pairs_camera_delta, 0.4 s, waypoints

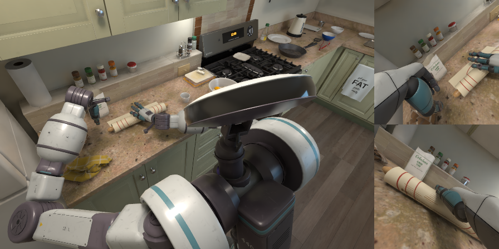R -281 -15 1263, -31 40 86, -55 -82 18, 34, tips 70 128 93, 37 174 124, 6 190 125. L -468 -31 1015, -5 70 71, 44 65 -62, 28, tips 21 -34 154, 30 -82 155, 6 -82 154. Base. Camera 1796, 4 -71 -71

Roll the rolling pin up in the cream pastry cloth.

R: position x=-12 y=-9 z=+13 rotation rx=+0.0 ry=+0.7 rz=-0.5 grip=+1 thumb thumb_x=-1 thumb_y=+0 thumb_z=+1 index index_x=+1 index_y=+4 index_z=-5 middle middle_x=+0 middle_y=+0 middle_z=+0 | L: position x=-1 y=+0 z=+1 rotation rx=+0.0 ry=+0.0 rz=+0.0 grip=+1 thumb thumb_x=+0 thumb_y=+1 thumb_z=+0 index index_x=+0 index_y=+0 index_z=+0 middle middle_x=+0 middle_y=+0 middle_z=+0 | base forward=+0 left=+0 turn_left=+0.0
